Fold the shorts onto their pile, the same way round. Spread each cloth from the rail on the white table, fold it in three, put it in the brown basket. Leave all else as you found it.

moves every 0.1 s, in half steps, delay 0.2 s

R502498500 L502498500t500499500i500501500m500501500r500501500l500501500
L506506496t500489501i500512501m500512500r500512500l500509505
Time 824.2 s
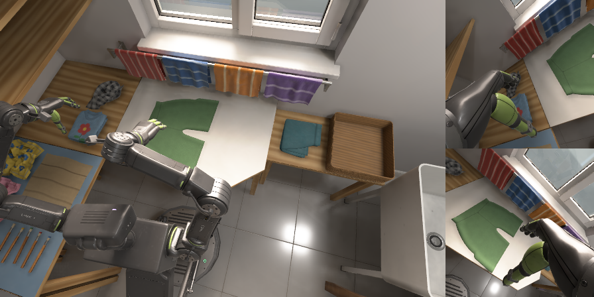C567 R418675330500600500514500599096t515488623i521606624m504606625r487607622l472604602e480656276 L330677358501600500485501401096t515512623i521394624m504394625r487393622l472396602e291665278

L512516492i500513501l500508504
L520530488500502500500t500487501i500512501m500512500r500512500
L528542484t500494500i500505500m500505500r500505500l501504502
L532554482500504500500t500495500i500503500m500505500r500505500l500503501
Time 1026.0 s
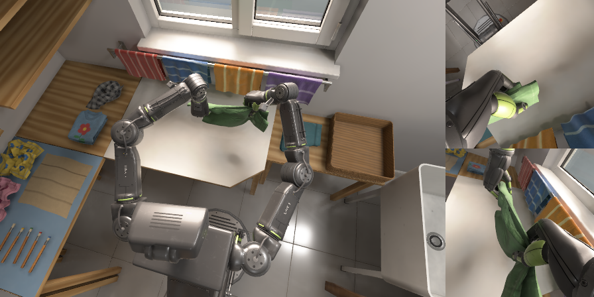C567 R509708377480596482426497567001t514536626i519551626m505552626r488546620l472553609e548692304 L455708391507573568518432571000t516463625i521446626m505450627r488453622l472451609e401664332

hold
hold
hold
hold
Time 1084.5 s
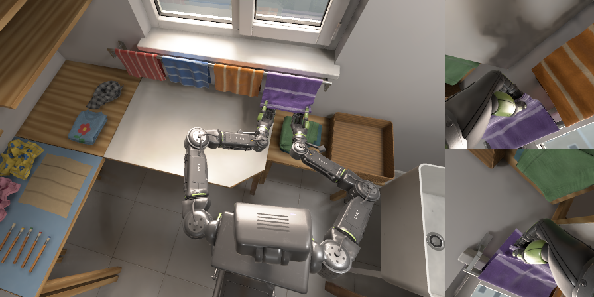C567 R580729392521456587510590543000t515541625i520553626m504547626r488547622l472549609e618723291 L531727404522456587489410457000t514461625i520448626m504449626r488453621l473451609e455698340

R494456476494502503500 L494460474494498501500
R495466484494502503500 L494470480496500500500
R495478490 L497480490498500500500
hold
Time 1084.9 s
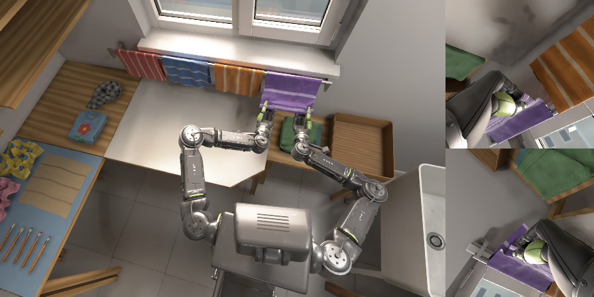C567 R578720386522462590509593537000t515541625i520553626m504547626r488547621l472549609e621716291 L529719397522462590491408463000t514461625i520448626m504449626r488453621l473451609e450689338

L500496498500500500500
hold
R500498498
hold
hold
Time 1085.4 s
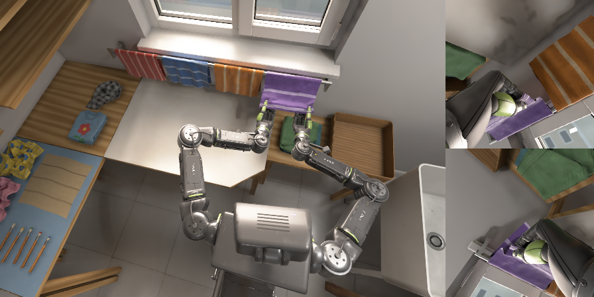C567 R578719385522463590509593536000t515541625i520553626m504547626r488547621l472549609e621716291 L529718397522462590491407464000t514461625i520448626m504449626r488453621l473451609e450689338

hold
L500494502t503478491i499513495m500505497r500498500l499498500
L501492506t502491496i500503498m500497499r500491501l499495500
L500492504t502505499i501492500m500490500r500487500l499486500
Lt502509499i501489499m500489500r500490500l500487500
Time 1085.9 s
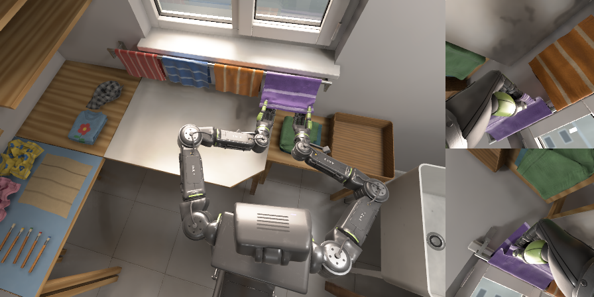C567 R578719385522463590509593536000t515541625i520553626m504547626r488547621l472549609e621716291 L529717398522462590491407463000t513461625i520448626m504448625r487451622l472449609e450688338

Lt501511499i500488499m500490500r500491500l500491500
Lt500507500i500493500m500496500r500494500l501494500
Lt500502500i500498500
hold
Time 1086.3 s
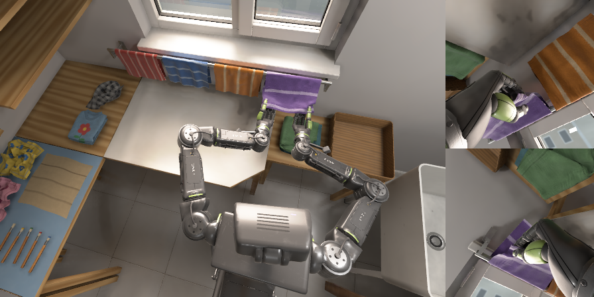C567 R578719385522463590509593536000t515541625i520553626m504547626r488547621l472549609e621716291 L530717398522462590491407463018t515469624i521437625m504436625r487439622l472437609e450688338

Li500501500
hold
hold
hold
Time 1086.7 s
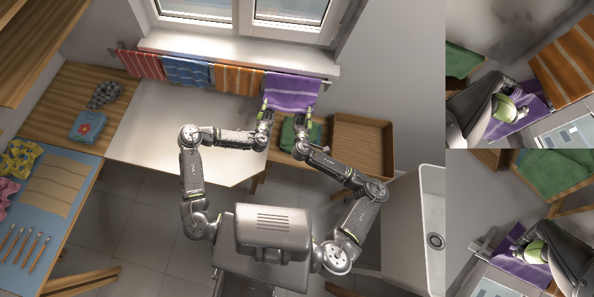C567 R578719385522463590509593536000t515541625i520553626m504547626r488547621l472549609e621716291 L530717398522462590491407464019t515470624i521436625m504436625r487436622l473434609e450688338

hold
hold
hold
hold
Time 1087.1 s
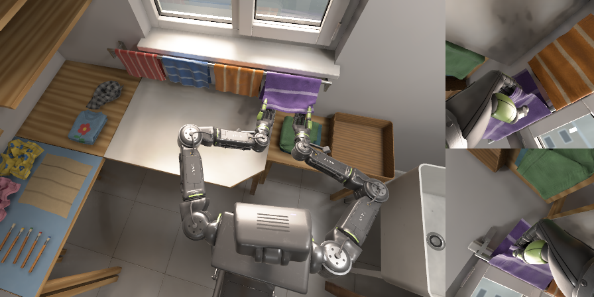C567 R578719385522463590509593536000t515541625i520553626m504547626r488547621l472549609e621716291 L529717398522462590491407464019t515470624i521437625m504436625r487436622l473434609e450688338

hold
hold
hold
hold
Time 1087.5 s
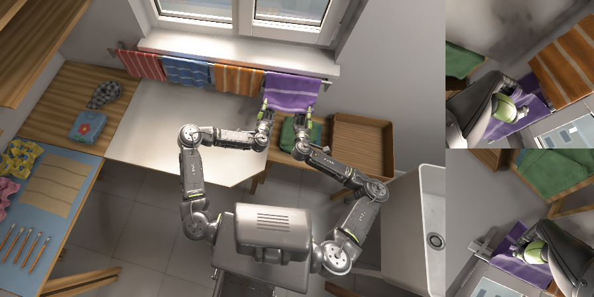C567 R578719385522463590509593536000t515541625i520553626m504547626r488547621l472549609e621716291 L529717398522462590491407464019t515470624i521437625m504436625r487436622l473434609e450688338

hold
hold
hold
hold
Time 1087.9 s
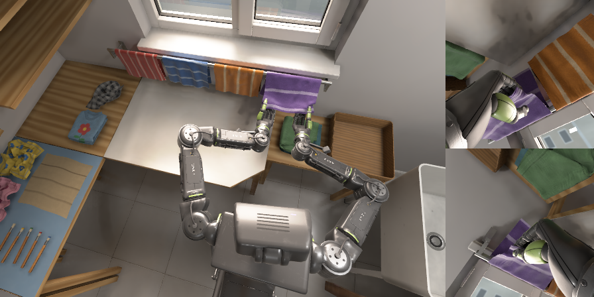C567 R578719385522463590509593536000t515541625i520553626m504547626r488547621l472549609e621716291 L529717398522462590491407464019t515470624i521437625m504436625r487436622l473434609e450688338

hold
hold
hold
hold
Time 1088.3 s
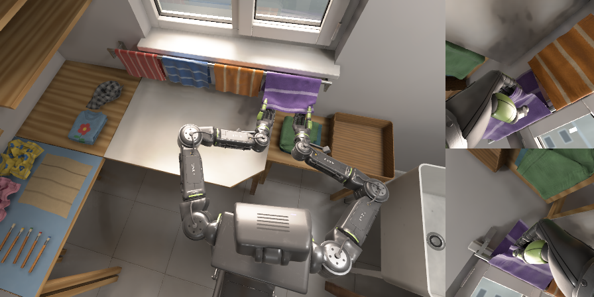C567 R578719385522463590509593536000t515541625i520553626m504547626r488547621l472549609e621716291 L529717398522462590491407464019t515470624i521437625m504436625r487436622l473434609e450688338

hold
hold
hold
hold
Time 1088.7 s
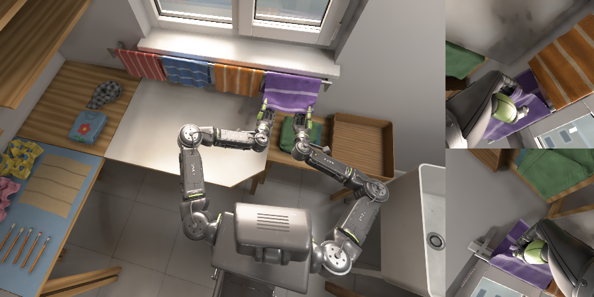C567 R578719385522463590509593536000t515541625i520553626m504547626r488547621l472549609e621716291 L530717398522462590491407464019t515470624i521437625m504436625r487436622l473434609e450688338

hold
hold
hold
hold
